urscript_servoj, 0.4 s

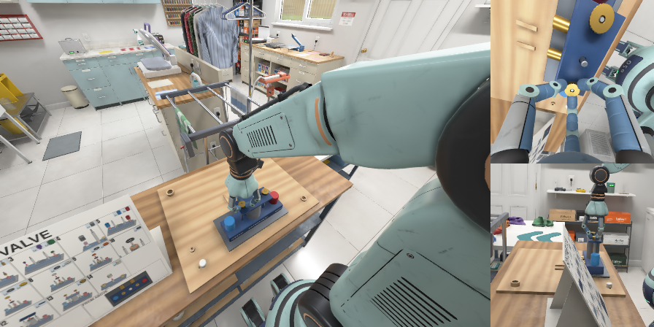R joints -2 -10 129 0 52 -166, 296 13 167, 0 0 -100, -98 20 0, 19, tips 0 -18 146, 15 9 146, -15 9 146. Torso joints 243. Base. Camera 43 165 634, 60 -39 -69, -55 -84 0
servoj([-0.0420, -0.1745, 2.2437, -0.0073, 0.9127, -2.8964])
rq_move(220)
set_thumb([0.000, -0.018, 0.146])
set_index([0.015, 0.009, 0.146])
set_middle([-0.015, 0.009, 0.146])
set_torso([0.243])
set_base([0.000, 0.000, 0.0000])

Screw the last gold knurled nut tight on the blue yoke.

servoj([-0.0419, -0.1776, 2.2430, -0.0052, 0.9143, -2.0844])
rq_move(246)
set_thumb([0.000, -0.009, 0.142])
set_index([0.003, 0.002, 0.140])
set_middle([-0.003, 0.001, 0.140])
